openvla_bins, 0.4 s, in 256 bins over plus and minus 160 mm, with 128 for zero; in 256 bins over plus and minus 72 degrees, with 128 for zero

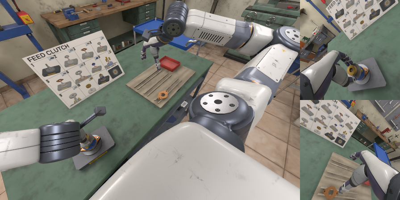R 4 -184 552, 0 62 78, -62 -62 49, 96, tips 15 -12 123, 23 106 124, 6 106 125, -10 40 66, -21 39 60. L -259 145 439, -1 63 78, 78 49 -39, 42, tips 15 -18 124, 24 -75 126, 6 -75 126, -10 -40 62, -21 -39 56. Base. Camera 549, 0 -62 -78

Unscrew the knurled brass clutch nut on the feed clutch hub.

128 128 128 128 128 128 255 128 128 128 128 128 128 128 128 128 128 128 128 128 128 128 128 128 128 128 179 192 110 128 128 128 128 128 127 128 128 128 128 128 130 128 128 130 128 128 128
